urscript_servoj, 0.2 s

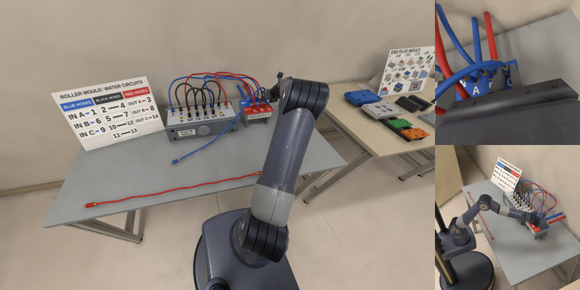R joints 31 51 56 37 38 -54, 718 -294 933, 72 0 -69, 1 -100 0, 15. Torso joints 404. Base. Head -11 50. Camera 15 138 1425, 62 -13 -77, -20 -98 0
servoj([0.5349, 0.8904, 0.9689, 0.6514, 0.6579, -0.9374])
rq_move(220)
set_torso([0.404])
set_base([0.000, 0.000, 0.0000])
set_head([-0.1995, 0.8812])

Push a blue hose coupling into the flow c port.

servoj([0.5322, 0.8936, 0.9588, 0.6259, 0.6746, -0.9112])
rq_move(254)
